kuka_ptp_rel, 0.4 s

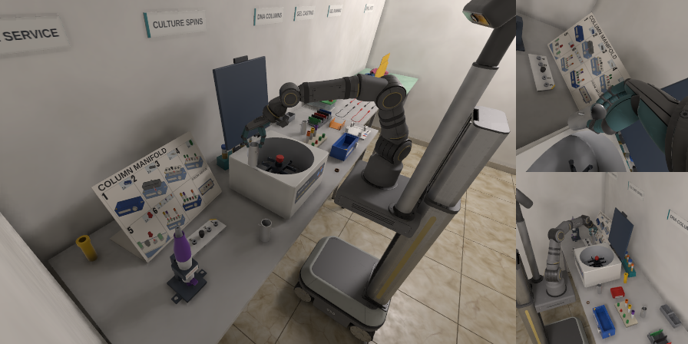R joints -64 25 -29 79 9 43 5, 470 366 1053, 0 1 -100, 86 52 0, 31, tips 13 17 104, 18 59 105, 4 60 105. Torso joints 518. Base. Camera 23 1004 1517, 44 -67 -60, -81 -58 5

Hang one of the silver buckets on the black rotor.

PTP_REL {A1 13.32, A2 -9.54, A3 7.32, A4 12.39, A5 14.41, A6 0.20, A7 -33.44}
GRIP(16.0)
